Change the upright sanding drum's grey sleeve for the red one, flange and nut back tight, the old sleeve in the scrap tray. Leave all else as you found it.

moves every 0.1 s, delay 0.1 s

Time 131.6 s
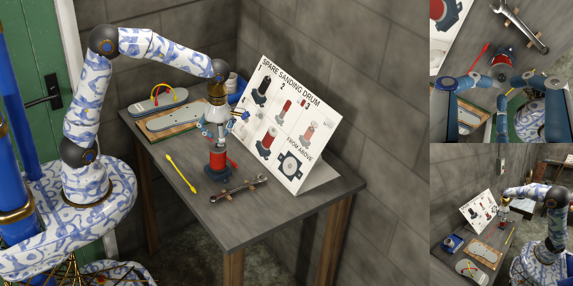C540 R501778587500600500423500437035t500474633i523512633m479513632e426685577

R500500500500498500500t500499499
R498500497500492500500
R496501493500484500500
R494501489500474500500
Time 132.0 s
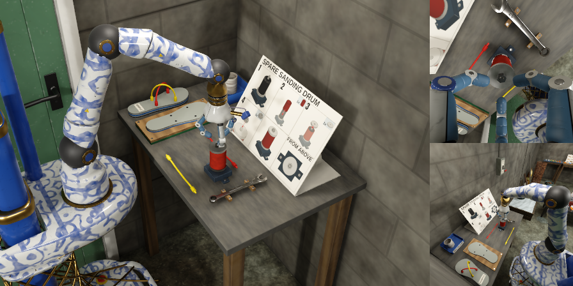C540 R501778587500600500426500433042t500471633i525514633m475515632e426684577

R493501486500466500500
R492502484500461500500
R492502484499460500500
R494503485499459500500
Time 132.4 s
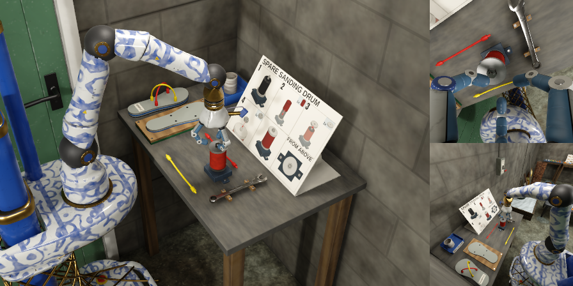C540 R498779581500600500463501407042t500471632i525514633m475515632e424683572

R497504485499459500500
R500506485499459500500
R503507486499459501500
R506508488500459501500
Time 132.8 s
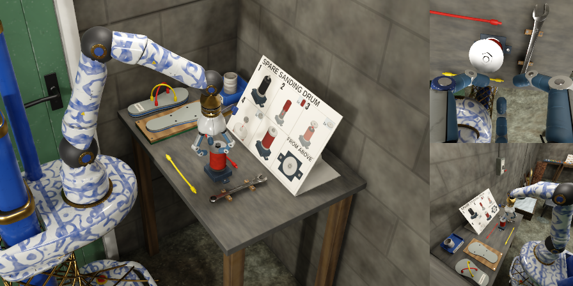C540 R496780575501600500522500402042t500471632i525514633m475515632e423682569

R509509488500459500500
R511509488500459499500
R511510488499459500500
R511510489499459500500
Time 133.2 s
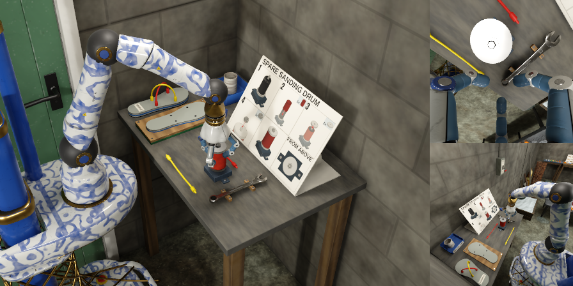C540 R500784570500600500573500432042t500471632i525514633m475515632e428683567

R511510489500458500500
R511510488500458500500
R511510488499459500500
R511510489499459499500
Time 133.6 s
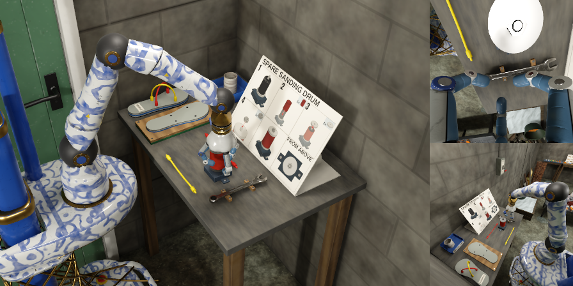C540 R504789565500600500599500486042t500471632i525514633m475515632e434685566

R511510489500459500500
R510511489500459500500
R509512491500459500500
R505513494500461500500
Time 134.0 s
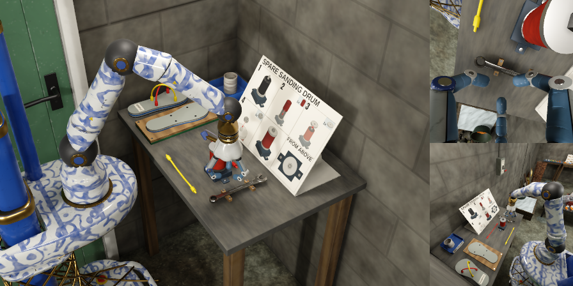C540 R509793560500600500590500544042t500471632i525514633m475515632e439688562

R503513496499465500500
R502510498499474499500
R500507500500482499500
R499504500500491500500
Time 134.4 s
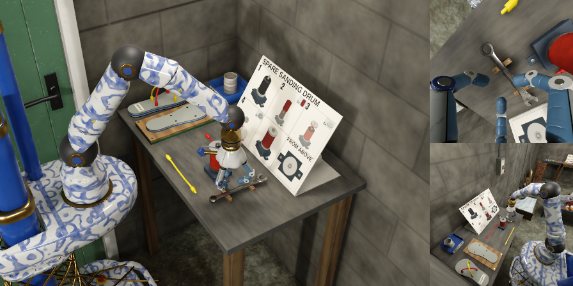C540 R511798559500600500558500582042t500471632i525514633m475515632e443690560

R500501500500497500500
hold
hold
R506506503500500500500
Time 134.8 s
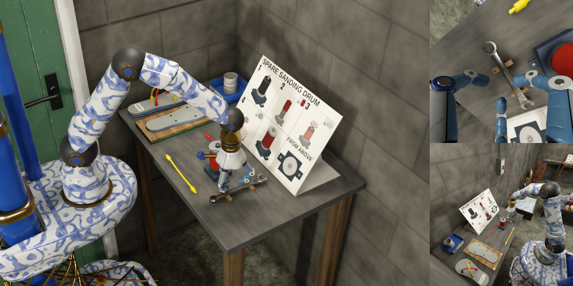C540 R511799559500600500551500586042t500471632i525514633m475515632e443690559

R513513507500499500500
R518517510500498500500
R517518510
R512517507500499500500
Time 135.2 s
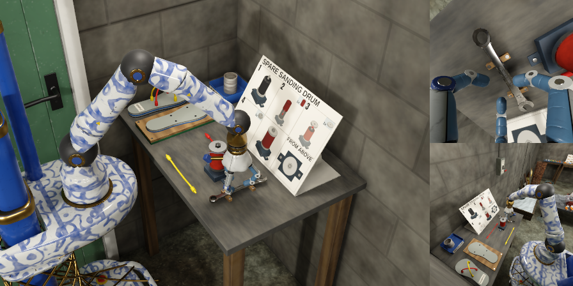C540 R516805562500600500549500587042t500471632i525514633m475515632e449694560

R506516504
R502516501
R501515500
R500514500
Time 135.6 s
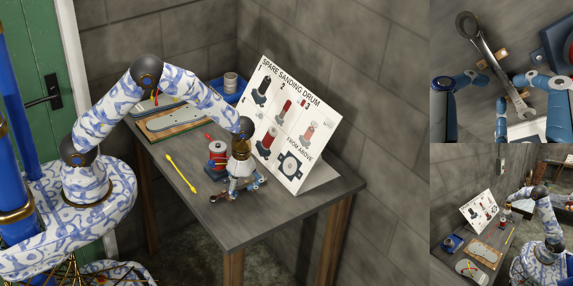C540 R519812563500600500549500587042t500471632i525514633m475515632e454698561

R500512500
R499508500
hold
hold
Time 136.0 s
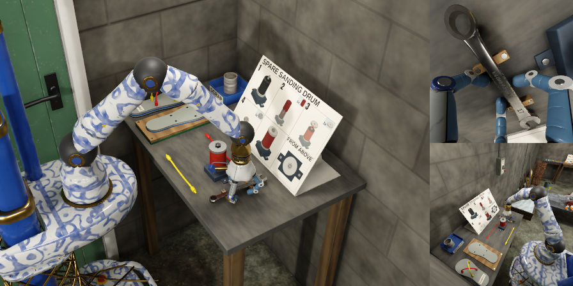C540 R519815563500600500549500587042t500471632i525514632m475514632e456700561

R500496500t500498501i503502501m498502501
R500491500
R500491500t500497501m498502501
R500494500t500499500m499501500
R500497500i499500500
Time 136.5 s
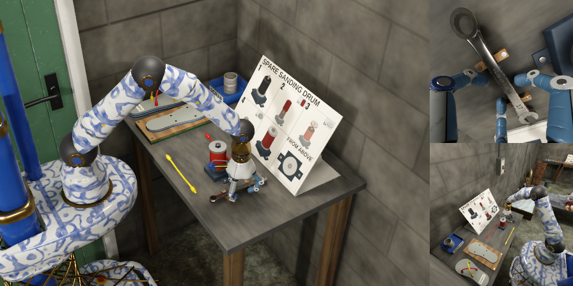C540 R519813563500600500549500587046t500469633i527516633m473516633e455699561

Ri499500500
Rm500499500
Rt500502500i498498500m503498500
Rt500504500i496497500m505497500
Ri496497500
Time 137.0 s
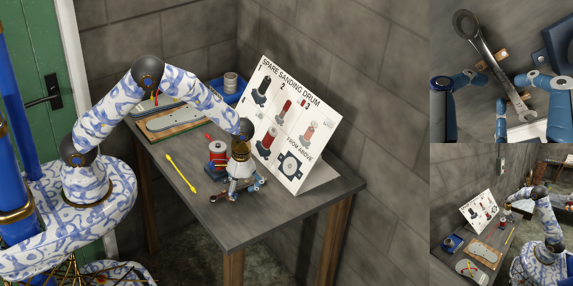C540 R519812563500600500549500587046t500469633i526515633m473515633e455699561

Rt500503500i495498500m505497500
Rt500506500i495498500m505497500
Ri495498500m505497500
Ri498499500m505497500
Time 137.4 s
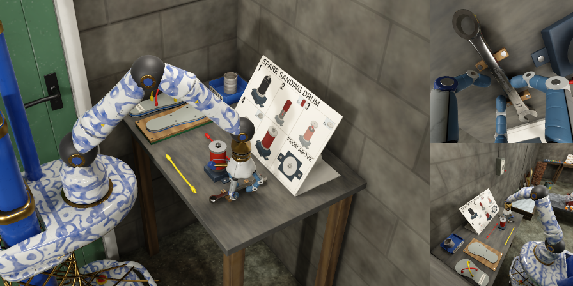C540 R519812563500600500549500587034t500474633i521513633m479512633e455699561

Rt500503500i501500500m505497500
Rt500503500m505497500
Rt500504500m505497500
Rt500504500m505497500
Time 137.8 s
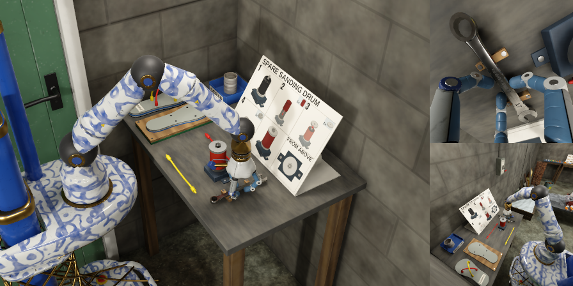C540 R519812563500600500549500587025t500479633i520512633m485509633e455699561

Rt500504500m505497500
Rt500504500m505497500
Rt500504499m506497499
Rt500504500m506498499
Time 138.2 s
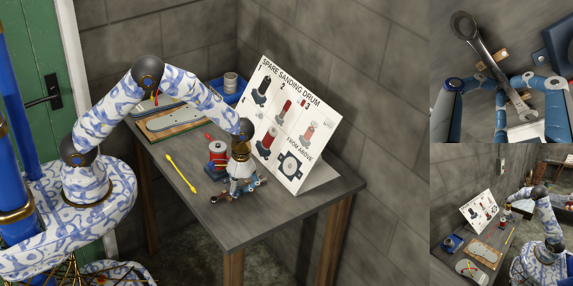C540 R519812563500600500549500587019t500484633i521512633m489505634e455699561

Rt500504500m506498499
Rt500504500
Rt500505500
Rt500505500
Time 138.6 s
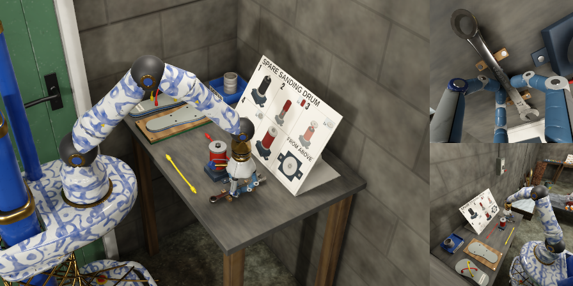C540 R519812563500600500549500587013t500489633i522512633m494503634e455699561

Rt500505500
Rt500501499i497499499m503499498
Rt500502497i494497497m506497495
Rt500503497m507496495
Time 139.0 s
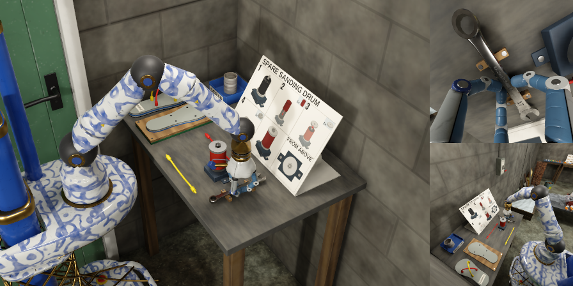C540 R519812563500600500549500587011t500492634i522513633m494503634e455699561

Ri493497497
hold
hold
R500490500
R500479500
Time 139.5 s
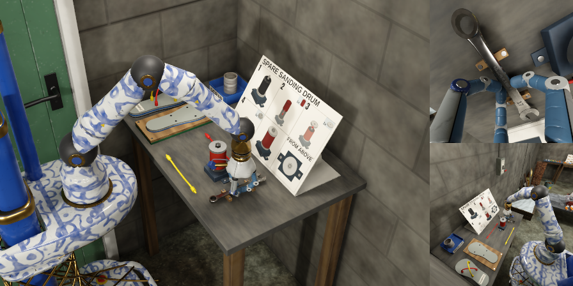C540 R519812563500600500549500587010t500492633i521512633m494503633e455699561

R500467500501502500500t500504497i494496497m507497495
R499459500502505500500
R493451502504507501500i493496496m508496494
R485448504504509501500t500505497
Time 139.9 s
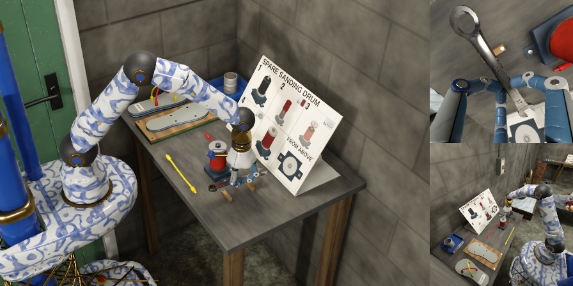C540 R519800563500600502552499586010t500492632i521512633m495502633e449694560

R469457509505510501500t500505496i492495495m509496493
R454471513505510502500
R444484516505509502500
R442492517504508503500
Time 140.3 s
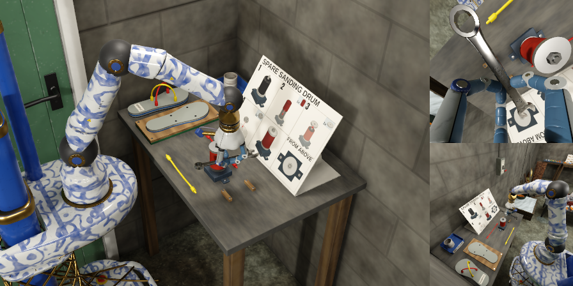C540 R507782567500600508563494578009t500492632i521512633m495502633e433685559

R441496517504508503500
R441498517504508503500i491495495
R443500516504508503500
R450503514504507503500
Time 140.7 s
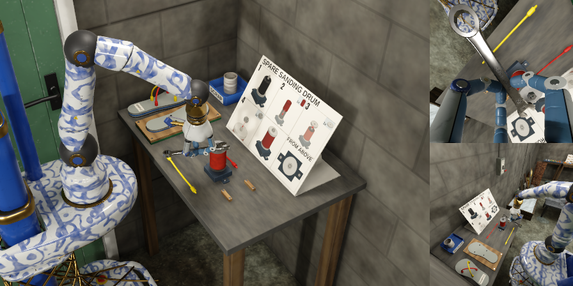C540 R482780574499599513572491569009t500492632i521512633m495502633e412678558

R466509509503505503500
R483513505502504502500
R495510502
hold
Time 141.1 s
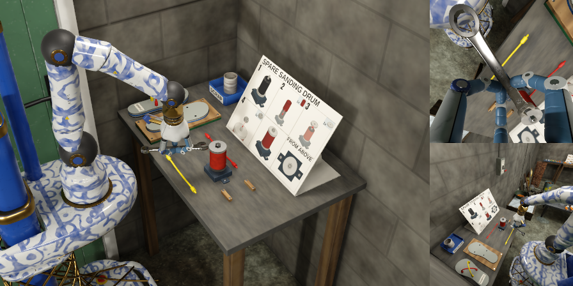C540 R467783578498598517577491563009t500492632i521512633m495502633e401677557

hold
hold
R500500500501500500500
R502500499501500498500
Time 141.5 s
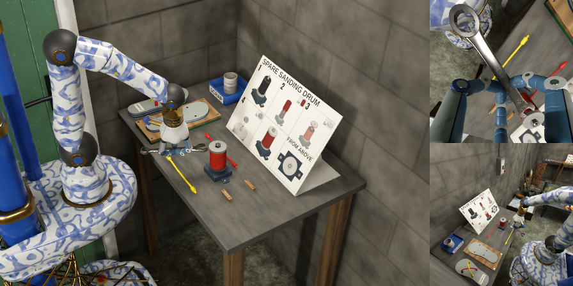C540 R467784578498598518578491562009t500492632i521512633m495502633e402677557

R504500498501500496500
R505500498501500495500
R505500498501500495500
R505500498501500495500
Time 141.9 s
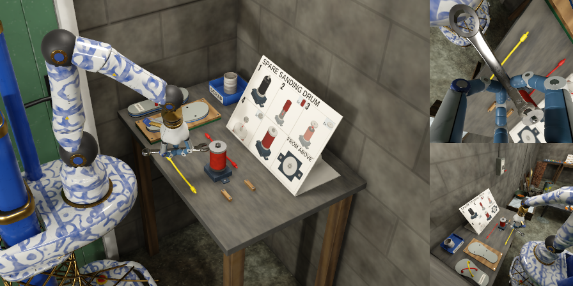C540 R469785578502598519577486562009t500492632i521512633m495502633e401677557

R505500499
R506501500
R506501501
R506501501
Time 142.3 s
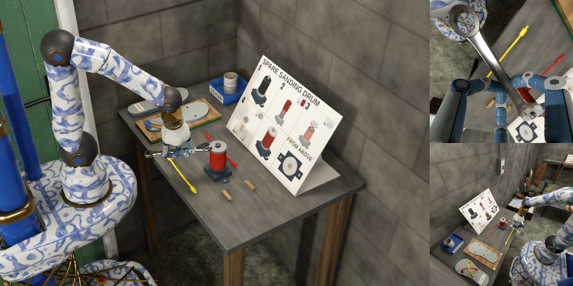C540 R471785578506598520577483562009t500492632i521512633m495502633e401677557

R505501500
R505501500
R505500501
R504499502
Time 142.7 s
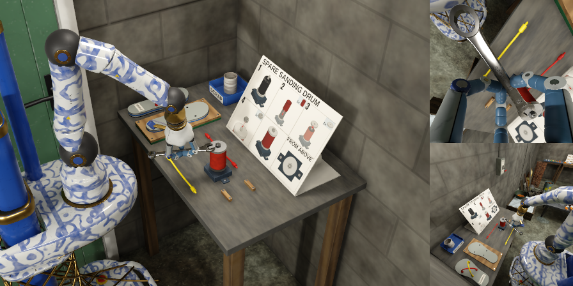C540 R473786578506598520577483562009t500492632i521512633m495502633e403677557

R503499502
hold
R502499500
hold
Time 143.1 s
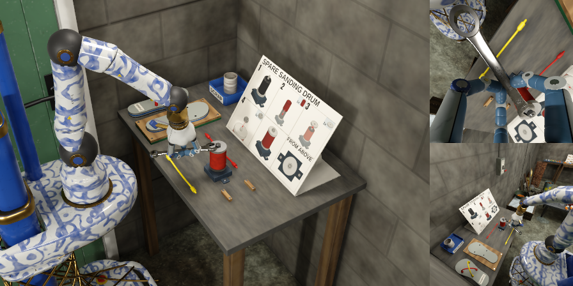C540 R475786578506598520577483562009t500492632i521512633m495502633e405677557

R502500501
hold
R502499501
R502499500
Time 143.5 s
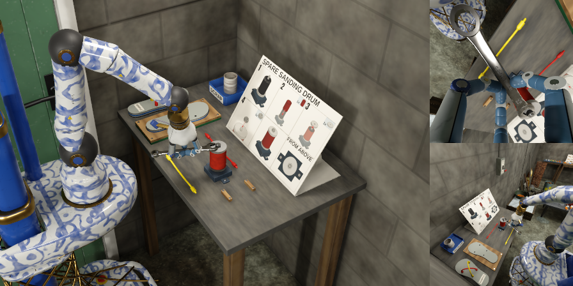C540 R475786579506598520577483562009t500492632i521512633m495502633e405677557

R503499501
R504500502
R504500502
R505500502
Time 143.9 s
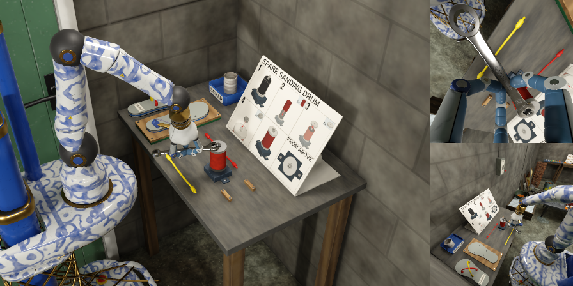C540 R476785579506598520577483562009t500492632i521512633m495502633e406678558

R505499503
R506499503
R506499503
R506500503
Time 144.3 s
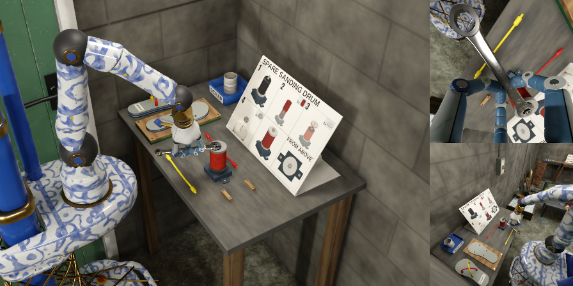C540 R478785580506598520577483562009t500492632i521512633m495502633e408678558

R505500502
R500499500
hold
hold
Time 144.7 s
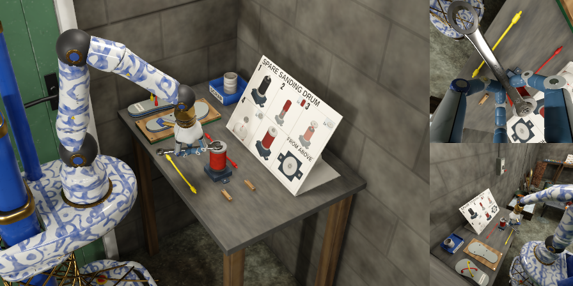C540 R480785581506598520577483562009t500492632i522510633m495501633e409678558

hold
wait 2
R499500501500502500500
R498500503500505500500
R497500508500510500500
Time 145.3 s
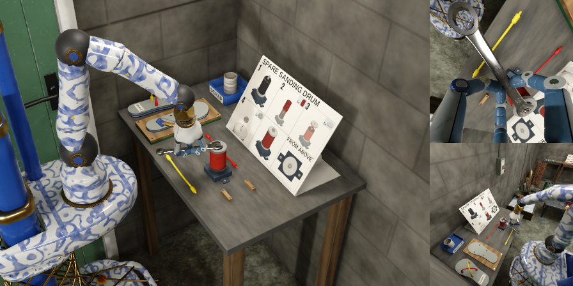C540 R479786581506598520577482561009t500492632i521511633m494502633e409678558

R497500513500515500500
R497499515500517500500
R498499516500518500500
R499500516500518500500
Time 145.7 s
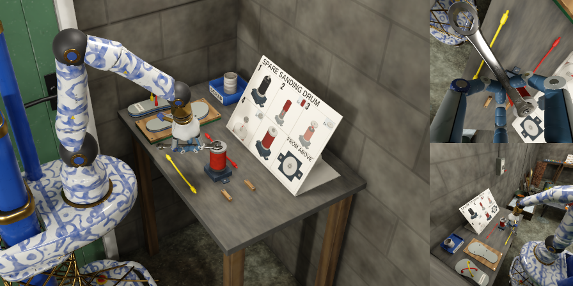C540 R479786585510598518587483545009t500492632i521511633m494502633e407678559

R500500516501518500500
R501500516501518500500
R503500516500518500500
R504500516500517500500
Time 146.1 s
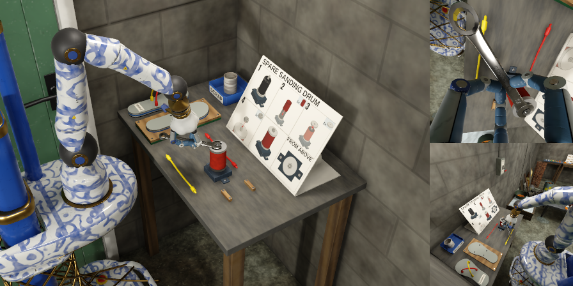C540 R479786591514598515596483521009t500492632i521511633m494502633e407678559

R505500516500517500500
R506500516500518500500
R507500516500518500500
R508500516501517499500
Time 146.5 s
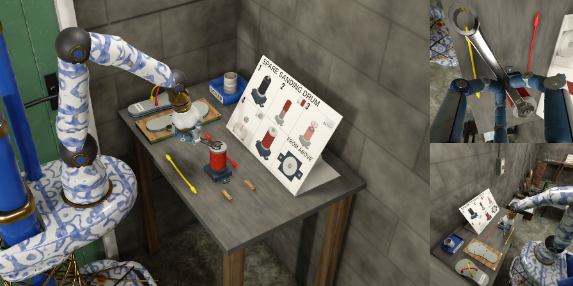C540 R480786596518598510598483496009t500492632i521511633m494502633e409678561

R509500516501517499500
R511500515500518500500
R512500515500518500500
R513500515500518500500
